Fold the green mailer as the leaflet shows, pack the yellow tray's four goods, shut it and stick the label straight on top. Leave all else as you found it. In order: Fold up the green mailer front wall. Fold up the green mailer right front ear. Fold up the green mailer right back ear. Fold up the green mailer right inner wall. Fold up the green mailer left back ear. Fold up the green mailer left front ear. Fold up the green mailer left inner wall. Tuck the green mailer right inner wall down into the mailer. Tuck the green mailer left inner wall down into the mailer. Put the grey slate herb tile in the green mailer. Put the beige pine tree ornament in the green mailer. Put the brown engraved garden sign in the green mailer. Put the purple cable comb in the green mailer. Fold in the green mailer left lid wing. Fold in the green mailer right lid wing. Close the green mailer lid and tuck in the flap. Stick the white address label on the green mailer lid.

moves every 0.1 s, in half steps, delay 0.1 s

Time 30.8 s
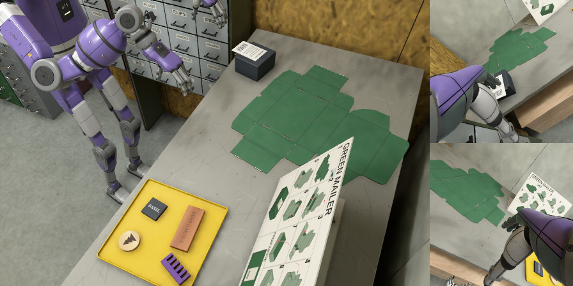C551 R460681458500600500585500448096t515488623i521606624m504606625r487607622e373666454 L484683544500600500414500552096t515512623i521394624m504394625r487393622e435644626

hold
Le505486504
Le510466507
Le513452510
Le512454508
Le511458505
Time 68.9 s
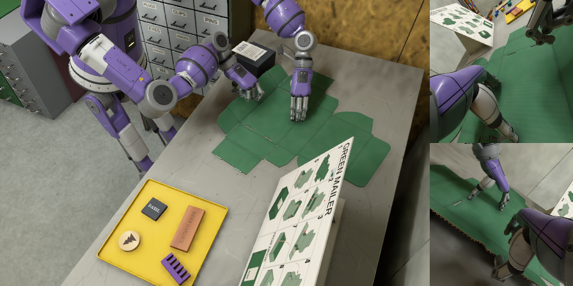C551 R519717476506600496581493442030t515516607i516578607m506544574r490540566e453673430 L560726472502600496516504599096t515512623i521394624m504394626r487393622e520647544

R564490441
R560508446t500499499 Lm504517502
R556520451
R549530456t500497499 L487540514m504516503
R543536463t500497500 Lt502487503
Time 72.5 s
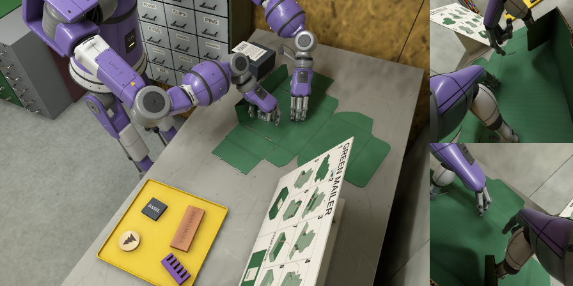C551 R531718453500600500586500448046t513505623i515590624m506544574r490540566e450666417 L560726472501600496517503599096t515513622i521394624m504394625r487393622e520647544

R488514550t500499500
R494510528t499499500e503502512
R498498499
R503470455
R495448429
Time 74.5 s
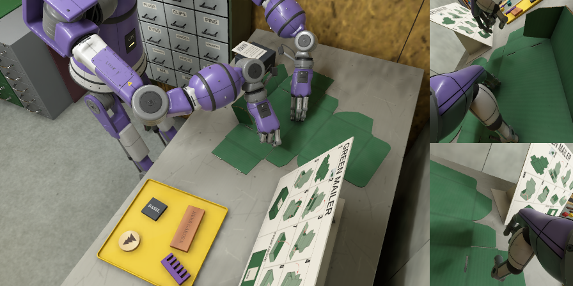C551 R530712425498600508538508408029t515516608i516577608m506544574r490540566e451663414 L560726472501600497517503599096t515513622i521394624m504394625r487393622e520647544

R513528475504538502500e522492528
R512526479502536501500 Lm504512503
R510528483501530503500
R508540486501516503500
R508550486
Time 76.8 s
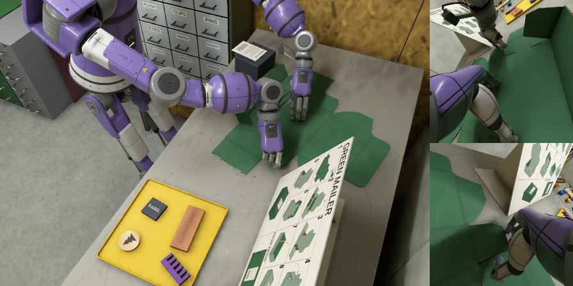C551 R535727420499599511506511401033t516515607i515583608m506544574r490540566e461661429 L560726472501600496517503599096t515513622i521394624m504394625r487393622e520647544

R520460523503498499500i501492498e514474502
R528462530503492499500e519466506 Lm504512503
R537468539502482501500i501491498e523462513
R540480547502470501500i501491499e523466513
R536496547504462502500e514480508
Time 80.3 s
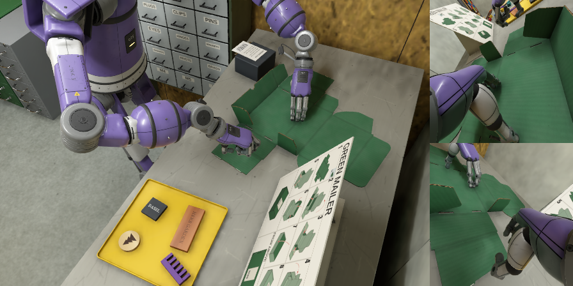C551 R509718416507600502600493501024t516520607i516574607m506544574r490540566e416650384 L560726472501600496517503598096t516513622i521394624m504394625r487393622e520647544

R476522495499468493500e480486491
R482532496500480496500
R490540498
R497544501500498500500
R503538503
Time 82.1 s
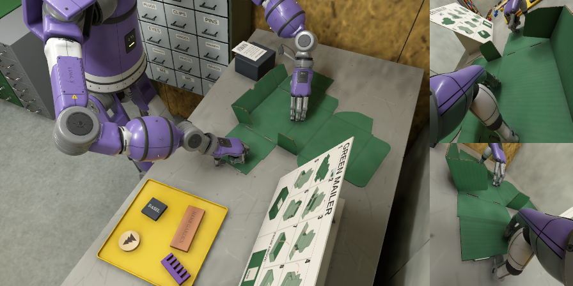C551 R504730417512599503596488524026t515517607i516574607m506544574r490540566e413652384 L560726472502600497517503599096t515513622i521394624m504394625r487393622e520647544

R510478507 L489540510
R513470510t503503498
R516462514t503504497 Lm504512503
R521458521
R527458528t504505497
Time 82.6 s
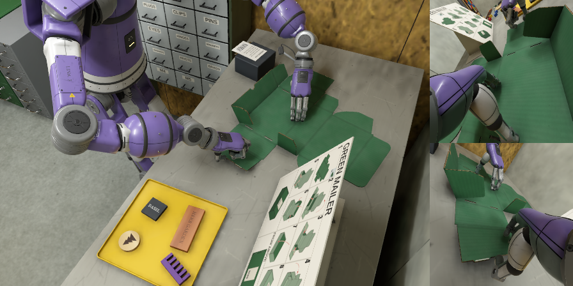C551 R504724418512599502596488524027t515517607i516574607m506544574r490540566e413649383 L560726472502600497517503599096t516513622i521394624m504394625r487393622e520647544

R533462535
R539466540t504505498
R532482532t504503499
hold
R507504503
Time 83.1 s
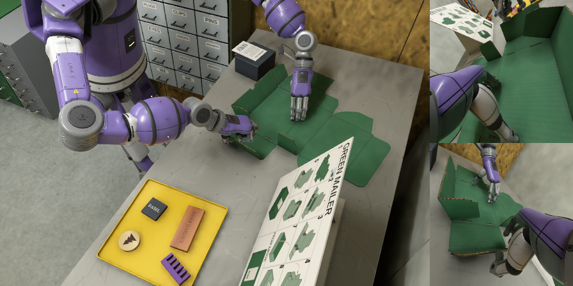C551 R511713425512599503596487525022t519522604i516574607m506544574r490540566e418647384 L560726472501600497517503599096t516513622i521394624m504393625r487393622e520647543

Rt500499501
Lm503512504
Rt499498501
Rt499498501
R503506499t499497501i500501500 L487540509m503513503
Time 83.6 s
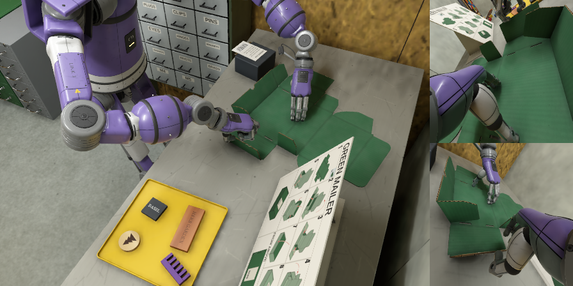C551 R511713425512599503596487524022t519521605i516574607m506544574r490540566e419647384 L560726472502600496517503599096t516513622i521394624m504393625r487393622e520647544

R491504481t497492505i499506503e488486492
R475500453t495486512i499508508
R469516446t497489510
R474544462t499496504i499504505
R490562484t500501500i500502502
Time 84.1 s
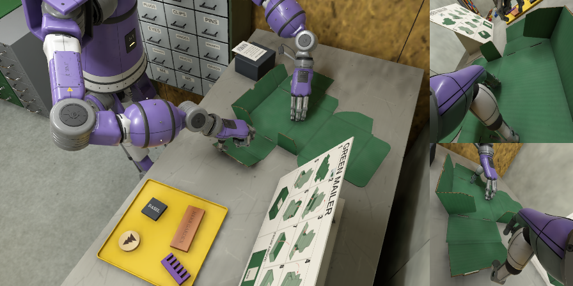C551 R507714418513599503596487524040t514508616i515582614m506544574r490540566e414644382 L560726472501600496517504598096t516513622i521394624m504393626r487393622e520647544

R506560501t501502499
R522540519 Lm503512502
R530514531
R534480537
R532450532
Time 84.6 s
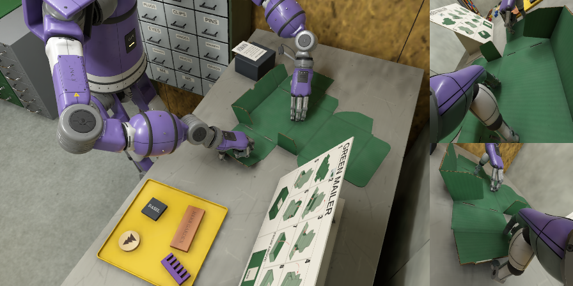C551 R508725420512599503596487524039t515510616i515584616m506544574r490540566e416651385 L560726472501600496517503598096t516513622i521394624m504394625r487393622e520647544

R533430535
R535424538e535470501
R541428545 Lm502512503
R547432550
R552444559
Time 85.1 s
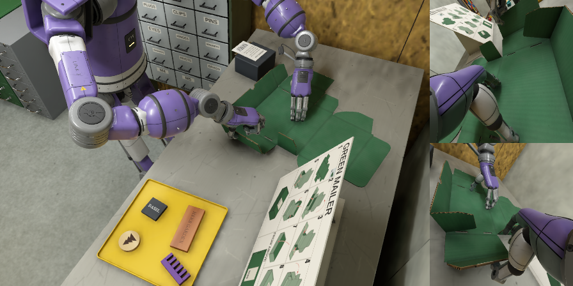C551 R517708430513599503596487524040t515509616i515584616m506544574r490540566e424646385 L560726472501600497517503598096t516513622i521394624m504394625r487393622e520647544

R557456563
R561472568
R566482572e577496548
R565498574t501501499e575500556
R564512571e568508562
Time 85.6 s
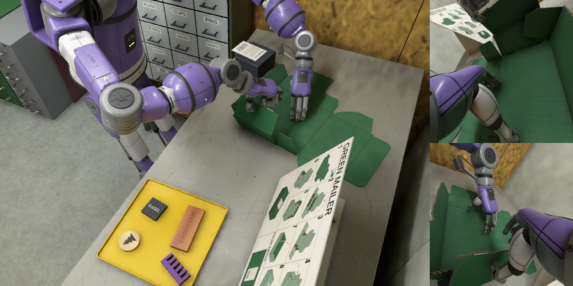C551 R531697447512599503596487524040t515509616i515584616m506544574r490540566e442644394 L560726472501600496517503598096t516513622i521394624m504394625r487393622e520647544

R548514553 Lm503512503
hold
R489496482
R462484449
R446484429
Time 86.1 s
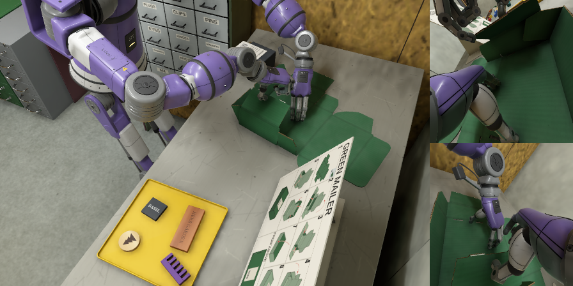C551 R539698456512599503596488524039t515510615i515584616m506544574r490540566e451645402 L560726472501600496517503598096t516513622i521394624m504393625r487393622e520647544

R443492428t500499501
R442502430
R445506429t500499502i500501501e429484452
R464482440t500496507i500507509
R490446458t497490509i500509509 Lm504513503
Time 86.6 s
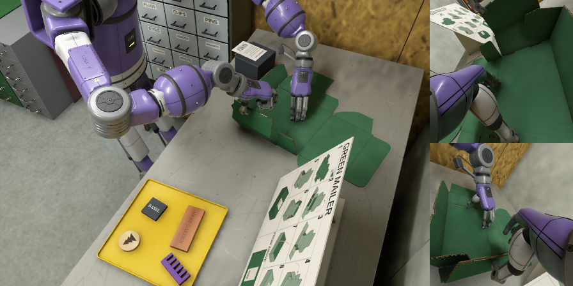C551 R524695438513599503596487524040t515509616i515584617m506544574r490540566e433642388 L560726472501600496517503598096t516513622i521394624m504393625r487393622e520647544

R506444481t500485506i500514505
R507476494t500486501i500513499
Rt502491499i500509498
Rt501494499
hold
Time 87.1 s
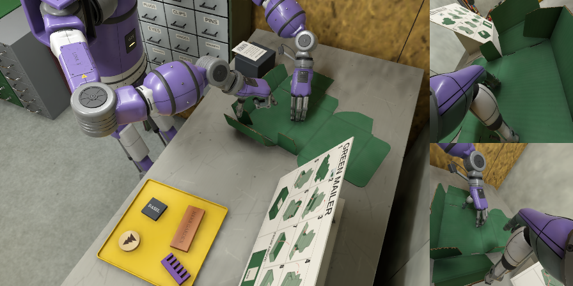C551 R522687433513599503596487524067t515491624i515602625m506544574r490540566e430636385 L560726472501600496517503598096t516513622i521394624m504393625r487393622e520647544

hold
hold
hold
hold
Lm503513502
hold
hold
hold
Lm503513503
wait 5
Lm503513504
hold
hold
hold
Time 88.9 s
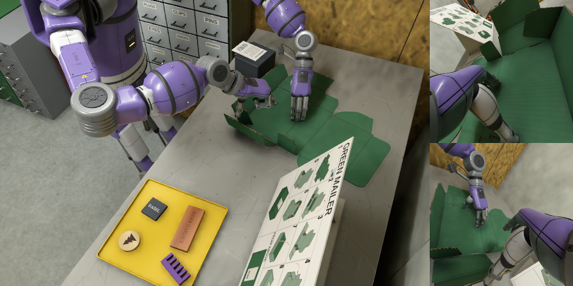C551 R522687433513599503596487524070t515487623i515602625m506544574r490540566e430636385 L560726472501600496517503598096t516513622i521394624m504394625r487393622e520647544

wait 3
Lm502513502
hold
R504504495499496502500 L487540509507502503500
R508504486498486508500 L485540509507496503500
R514504480498480510500 L484540506507492503500
R514504478495476511500 L482540505506490505500m502512503
R514506478495476511500 L482540505506488505500t506494502
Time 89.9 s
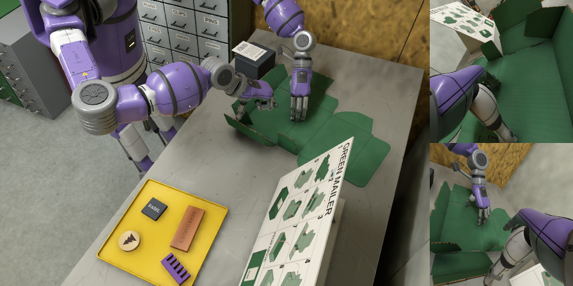C551 R523687430508600502594491532070t515487623i515602625m506544574r490540566e431634385 L559726472502600496514503599096t513513621i521394624m505394625r487393622e520647545

R514504478495476511500 L480540504507488503500
R512504483498482508500 L481540502507488503500
R507502490498490504500 L481540502508486506500t509494502m500509503
L481540502508486506500m500507503
L480540500508488506500m499505503
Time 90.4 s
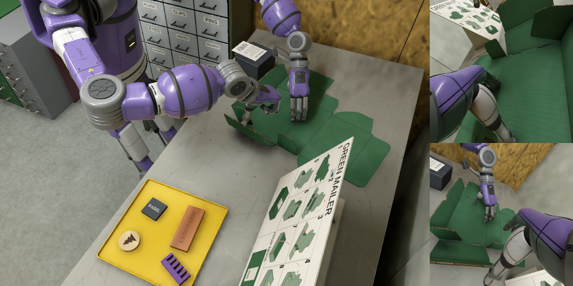C551 R525688426501600500588499548070t515487623i515602625m506544574r490540566e435633387 L558726471502600496502504600096t511513621i521394624m506398625r487393622e521645548

L479540497508488506500
L477540492508490506500m499501502
R505502498 L476542489509492504500m499498502
L475542487508494506500m500495502
L472542485508494506500m500491502e503498470
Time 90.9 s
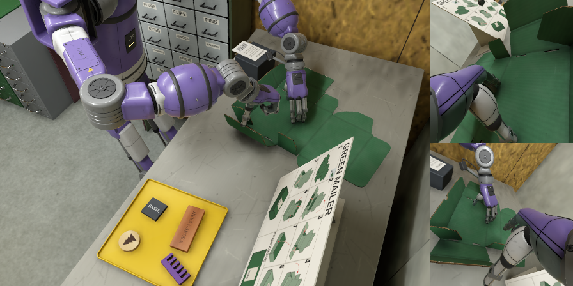C551 R525687426501600500588500548070t515487623i515602625m506544574r490540566e435633387 L556726468503600496492504600096t514512622i521394624m504405626r487393622e521643548

L470542484508494506500m501487501
L471542482508496506500m502481501
L469542481507496508500m503478500
L471542482507496508500m503475499
L471542482507496508500m504473498
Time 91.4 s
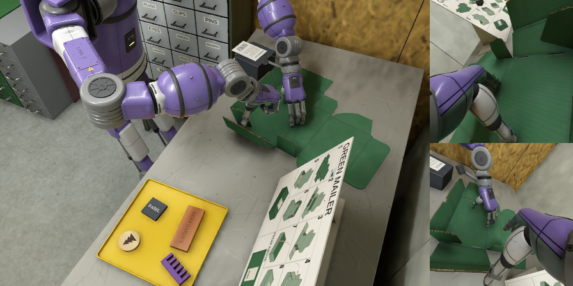C551 R525687426501600500588500548070t515487623i515602625m506544574r490540566e435633387 L553726464503600496485504599095t513511622i521394624m502409626r487393622e522638544

L471542482507496508500m504474497
L471540482506494507500m503481497
L472538480504494506500m502492499
L472534480502494505500t513494502m501498500
L473534483502494505500t513494502m499505502
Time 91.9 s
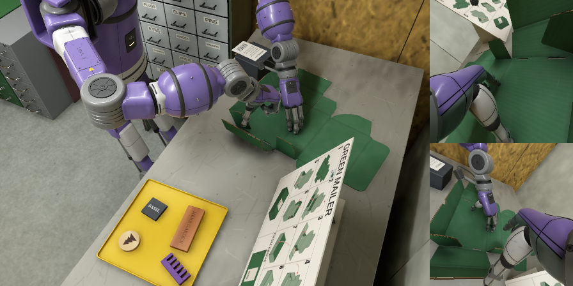C551 R525687426501600500588500548070t515487623i515602625m506544574r490540566e435633387 L550727460502600499480502598096t507514621i519396625m506378623r487393622e524634538

Li503498499m499508502
Li504498499m498510503
Lt513494502i504497499m498511503
Li505498500m498513503
Li504498500m499516503
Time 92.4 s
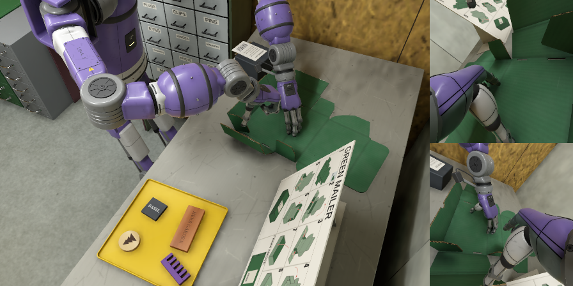C551 R525687426501600500588500548070t515487623i515602625m506544574r490540566e435633387 L549727457502600498478502598096t508515621i520394624m505381623r487393622e524631534

Lm499518504
Lt513493502m499521503
Lm499523503
Li501500500m500524503
Li499500500m500523503
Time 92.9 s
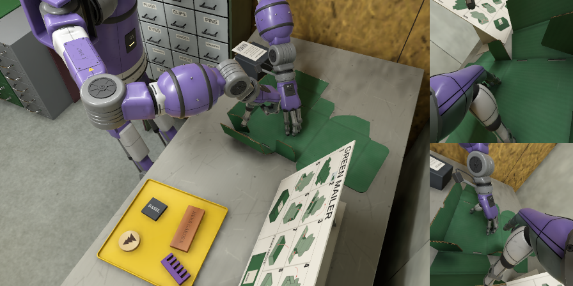C551 R525687426501600500588500548070t515487623i515602625m506544574r490540566e435633387 L548726457502600498479502598096t510515621i523393624m503387623r487393622e524632534

L487536509t512493502m501523503
Li499500500m501523504
Lm501523504
Li499501500
Lm501522503
Lt509493502m501522503
Lm502522504
hold
Lm502522503
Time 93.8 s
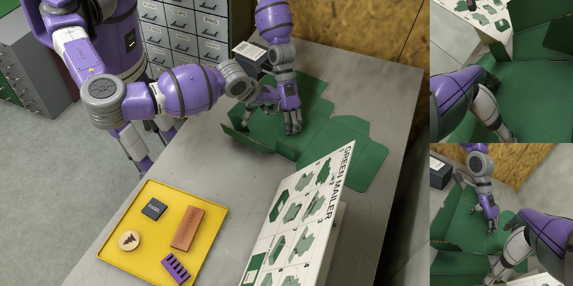C551 R525688426501600500588500548070t515487623i515602625m506544574r490540566e435633387 L549726456502600497478504598096t514515621i522394624m503393625r487393622e524632534

hold
Lm501522503
Lm501522503
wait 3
Lt507494501
hold
hold
Lm502522502
hold
Lt506494502
L486540520508504506500
L485540528508508506500
L484540535508510506500t505493502
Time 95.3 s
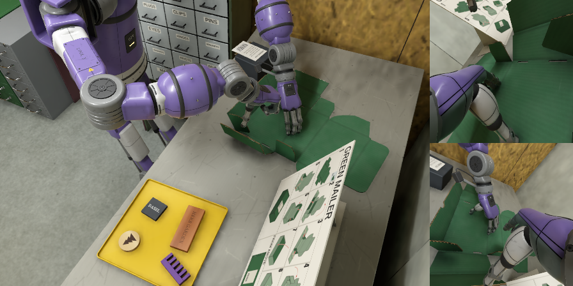C551 R525688426501600500588500548070t515487623i515602625m506544574r490540566e435633387 L549726456502600497480504598096t516514621i522394624m504394625r487393622e524633535

L485540537506510505500
L486542540506510505500t503498500m501519501
L488544541506510505500m501516501
L490544542505510504500t500504499m500513501
L490544542504510502500m500511501
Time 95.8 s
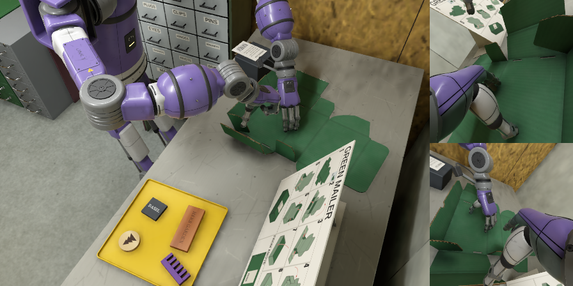C551 R525688425501600500588499548070t515487623i515602625m506544574r490540566e435633387 L548725460501600498488502599088t520501623i522394624m505401626r487393622e523636541

L490544537m500509501
R504502502 Lt498511499m500506501
L492544527503502503500m500504501
L493544525t497513499m500503501
Lm500502501
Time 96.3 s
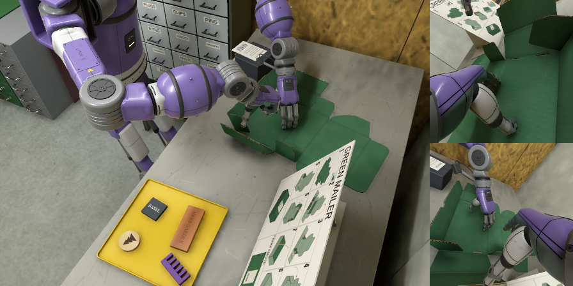C551 R525688426501600500588499548070t515487623i515602625m506544574r490540566e435633387 L548725462501600498491502600082t520495624i522394624m504401626r487393622e523637544

Lm500501501
Lm500500501
Lm500498500
L493536521m500497500
L491516516t497514499m500496500
L492492512m500496500
L498462510t498508499m500498501
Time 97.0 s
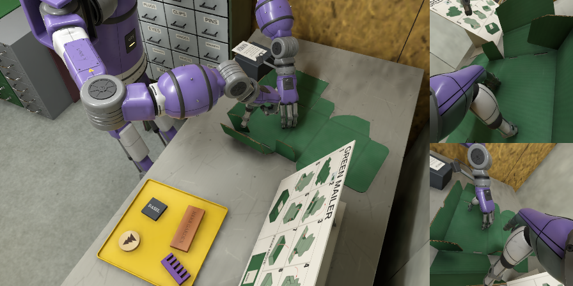C551 R525688426500600500588500548070t515487623i515602625m506544574r490540566e435633387 L547725464501600499491501600095t518505623i522394624m503395625r487393622e523637545

R504502520500506500500 L508430512t498505500
R511510558502520501500 L512414523t498504500e500448538
R519518592502530501500 L515422535502494501500m500500499
R525520604500534500500e559502540 L516444542501480503500
R523532594500530500500 L515464544501468503500e490464542
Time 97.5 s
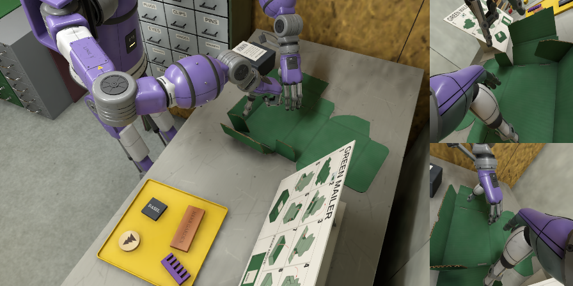C551 R528689439500600500594500534070t515487623i515602625m506544574r490540566e440633390 L550707470501600500488500599096t515512623i521394624m504394626r487393622e523626553

R515560568500522500500 L512478545501464503500e486478544
R507588543500514500500 L511482549502464501500e485486548
R503600517 L511482549500464500500e484492550
R500604504 L513484550500464500500
R498600499 L513486550500464500500
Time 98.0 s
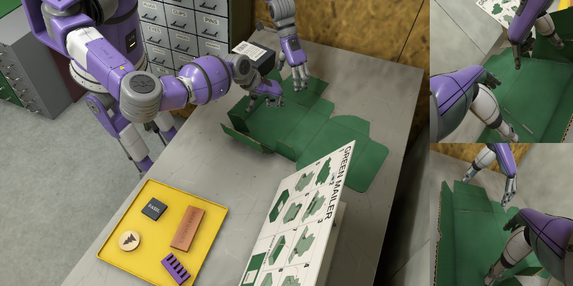C551 R532708452500600500598500521070t515487623i515602625m506544574r490540566e450642400 L553700482500600499457501590096t515512623i521394624m504394625r487393622e520619566

R498582499 L514490552500466500500
R498562499 L518498566501474503500
R500540500 L521506575501482503500
R500530500500502500500e499510511 L524512581500484500500
R497524501 L518514566500488500500e474514539
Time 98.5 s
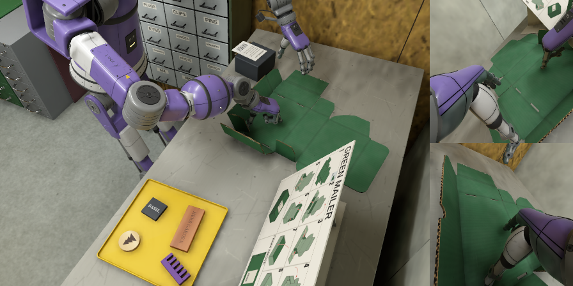C551 R532724452500600500598500521070t515487623i515602625m506544574r490540566e450653404 L558699499500600499436500577096t515512623i521394624m504394625r487393622e514620578

L510510535
hold
Ri501504499 L501502498
hold
Ri501504498
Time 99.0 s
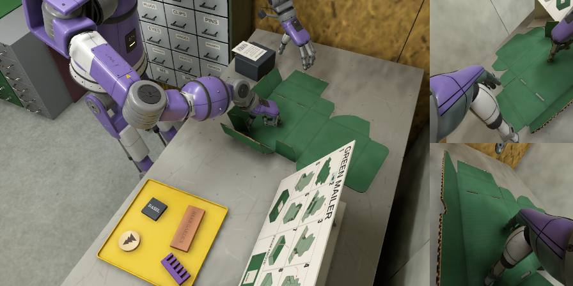C551 R531726452500600500598500520071t515487623i515604624m506544574r490540566e450653405 L560700506500600499433500575096t515512623i521394624m504394625r487393622e510622584

Rt500501500
R500506500i500503499
R500512500
R500516500
R498522499
R498526499i501503499
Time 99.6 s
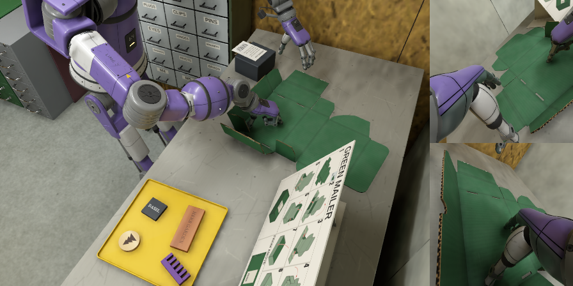C551 R532727452501600500598499520073t515487622i515605624m506544574r490540566e450654406 L560700506500600499433501575096t515512623i521394624m504394625r487393622e510622583

R497530497t501503501
R497532497t501504501
hold
Rt501503501i502504499
Rt501501500
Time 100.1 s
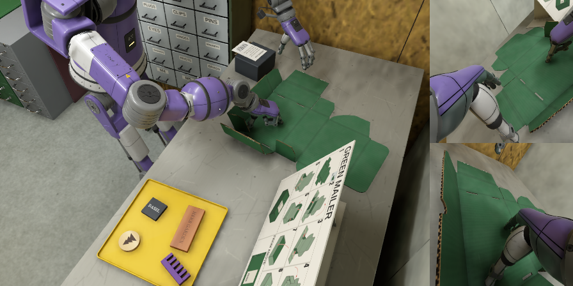C551 R532727452502600500598498520074t514485621i514605624m506544574r490540566e450654406 L560700506500600500433500575096t515512623i521394624m504394625r487393622e510622583

Rt501499500
R495532496t501499500i502505499
Ri503505498 Li499500500m500506500r500502500
Li497500500m500533495r500520501
Rt501500500i503505499 Li495500500m501555473r501552487
Li495500500m502550457r502561457
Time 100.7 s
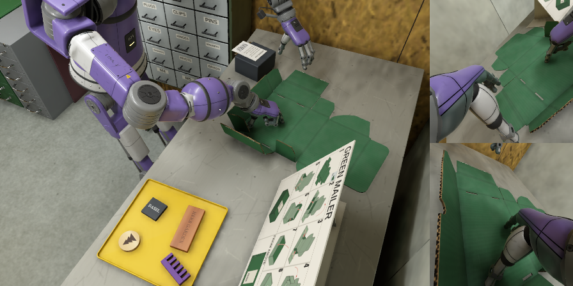C551 R532727452502600500598498520077t514483620i515608622m506544574r490540566e450654406 L560700506500600500433500575091t515512623i519394624m504418623r488408623e510622583

Lm501526461r502540448
R493530497i502501500 Lm501507480r502512463
Ri502500500 Lm501502493r501502488
Lm500500495r500500495
Ri502499500 L503504499t500498501i500502501m500500496
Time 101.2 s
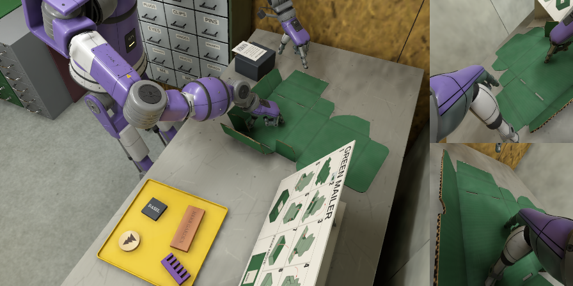C551 R532727452502600500598498520077t514483620i515608623m506544574r490540566e450654406 L560700506500600499433500575071t515512623i515394624m506457578r490461569e510622583

R493534497i502498501 L504524502r500499497
R493536497 L503548503t500496501i500502501
Rt502501501i502497501 L502562505t500494501i500503501
Ri502496501 L503560503t500496500i500504501
Ri502495502 L496556498t500498500i500502500
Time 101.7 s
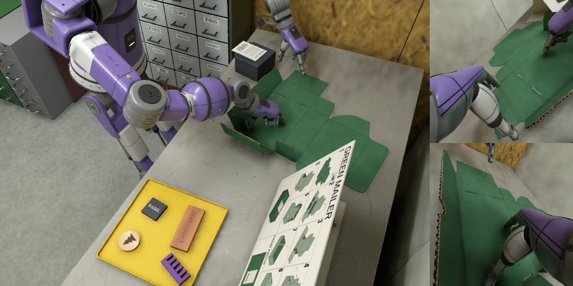C551 R533727452502600500598498520078t514482620i515608622m506544574r490540566e450654406 L560710507500600500433500575063t515506624i515398625m506456575r490460566e511625582

Ri502493503 L492550494t500492502i500507502m500500499r500500499
Rt502502501i502491503 L483540484t500497500i500497499m500500499r500501500
Ri502489504 L478528477t500497500i500498499m501500500r500500501
Ri502488504 L484516468i500499498m500500501r500500501
Rt502502501i502487504 L498506462t506496501i500503500
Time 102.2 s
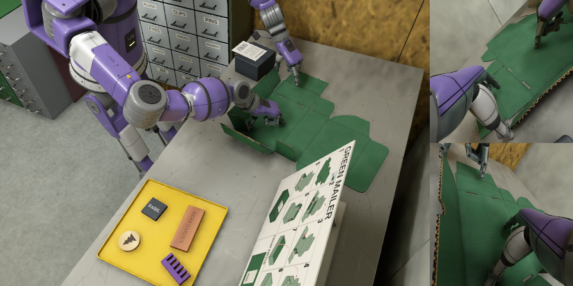C551 R533727452503600500598497520078t514482619i515606623m506544574r490540566e450655406 L556720505500600500433500575061t507505623i515402626m507456574r490460566e513631579

Ri502487503 L518494455t510490503i499505501m500500499r500500499
R489538495499500506500i502487503 L534486454t512482503i500513502m500500497r500500497e524490458
L541492453t509477501i501519501
Rt502503502i502486504 L541500453t503483500i501516500m500500497r500500497
L528506449t501512499i500489498m500500502r500500502
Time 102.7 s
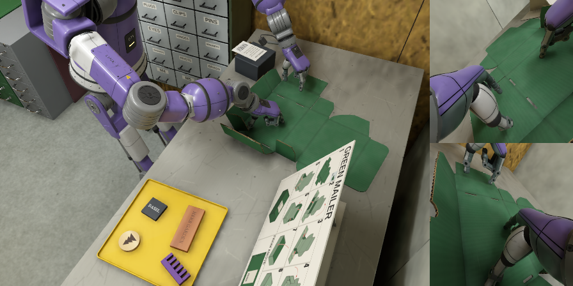C551 R533727452504600501598496520079t514480618i515605624m506544574r490540566e449655406 L562719493500600500434500575031t515485625i516420627m506456572r490460564e518630570

L512506444i499483498
L497502444
L483496446
Rt503503502 L468494455i500499500
L457494465e502504495
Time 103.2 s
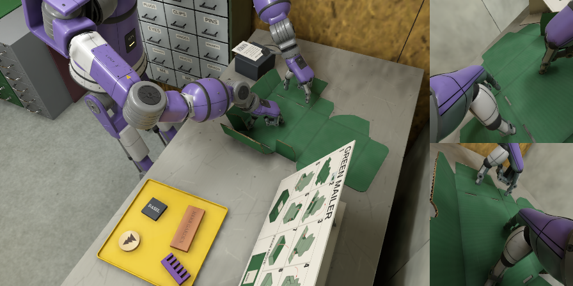C551 R533727452504600501598496520079t514480618i515605624m506544574r490540566e449655406 L561719480500600500433500575054t515500624i515406625m506456574r490460566e521633558

L450496475e499504502
Rt503504502 L448500485e496508509
L444508497e493512515
L447514505
Rt502504502 L470510504
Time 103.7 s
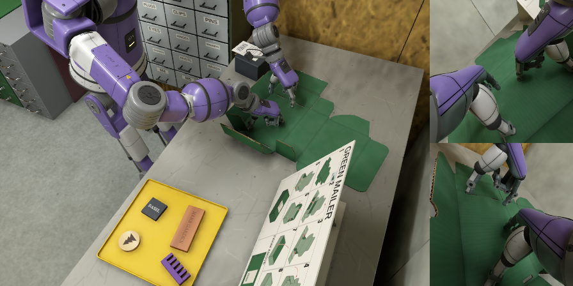C551 R533727452504600501598496520079t514480619i516605624m506544574r490540566e449655406 L547719476500600500433501575054t515501624i515406625m506456574r490460566e521635559

L495502502
L537476506
L568450515
L566430534
R489540495 L552424546
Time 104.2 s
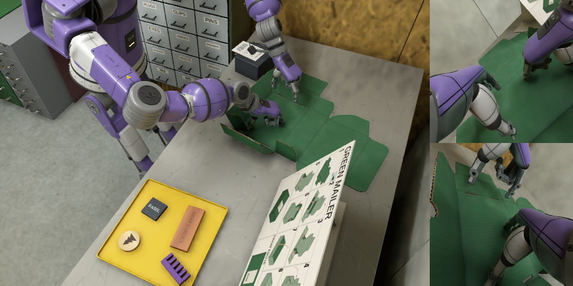C551 R533727452504600501598496520079t514480619i515605624m506544574r490540566e449655406 L553713479500600499433501575054t515501624i515406625m506456574r490460566e520632562

L563438535
Ri501487503 L578460516502498501500t500496500i500503500e506468487
L564488499501486503500t500493497i500509493
R487540494 L544504496501470503500t500489490i500512486
L530520496502462505500t501488484i501510485
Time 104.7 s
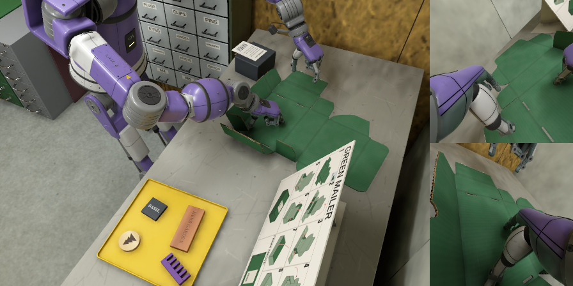C551 R533727452504600501598496521079t514480618i515604624m506544574r490540566e449655406 L568701484499600500429500570044t515495623i515414621m506456574r490460566e520623564

L530522496503462503500t501488495i500505501m500500499r500500499
L529528494503462503500t499501497i499500498m500500501r500500501
L530530492503462503500t499500497i500501498r500500501
L531530494502462505500t500492495i502510494m500500499r500500499
L531530494502462505500t500501498i500500497m500500499r500500499e508512453
